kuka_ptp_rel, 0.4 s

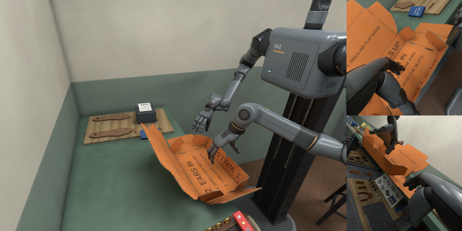R joints -34 55 -29 113 13 9 14, 352 -239 878, 36 27 -89, 74 50 45, 96, tips 17 -13 122, 29 106 123, 6 107 125, -18 107 121. L joints 9 30 -50 121 14 -85 40, 408 58 947, -26 8 -96, -91 32 27, 96, tips 17 13 122, 29 -106 124, 6 -107 125, -18 -107 122. Torso joints 818. Base. Camera 847 588 1495, -30 -82 -48, -94 34 2

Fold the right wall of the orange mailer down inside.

R: PTP_REL {A1 6.31, A2 -6.69, A3 -9.01, A4 -21.87, A5 -0.18, A6 30.76, A7 -5.57}
L: PTP_REL {A1 -1.71, A2 -2.46, A3 -1.87, A4 -7.41, A5 -4.45, A6 3.87, A7 5.08}
L: GRIP(95.8)
